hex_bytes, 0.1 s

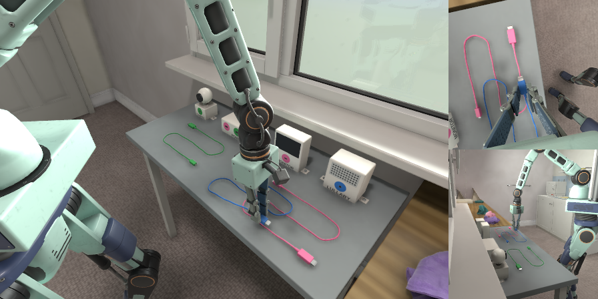R 63 526 417, 7 99 -7, -68 0 -74, 18. Base. Camera 578, -3 61 79, 100 5 0

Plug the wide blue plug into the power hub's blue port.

7C26E47C8819800716FFF800800800
